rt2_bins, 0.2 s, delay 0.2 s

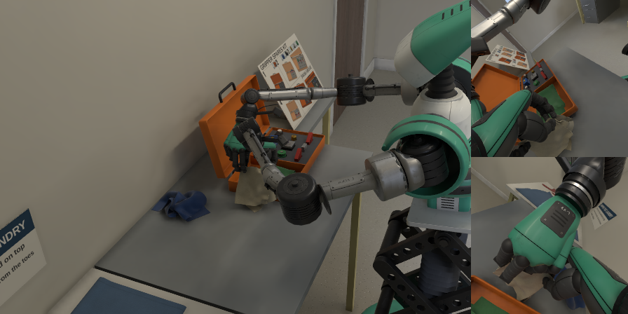R 590 41 941, 0 2 -100, -1 100 2, 2, tips 16 41 122, 23 58 125, 6 57 124, -10 43 56, -22 41 51. L 508 38 938, 0 2 -100, 1 100 2, 0, tips 16 -43 122, 24 -56 124, 6 -57 124, -10 -43 56, -22 -42 51. Base. Camera -53 1327 1838, 40 -76 -51, -90 -43 -6

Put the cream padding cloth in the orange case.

0 128 115 125 133 128 128 255 128 128 128 128 128 128 128 128 128 128 128 128 128 128 128 127 115 125 133 127 128 255 128 128 128 128 128 128 128 128 128 128 128 128 128 128 128 128 128 128
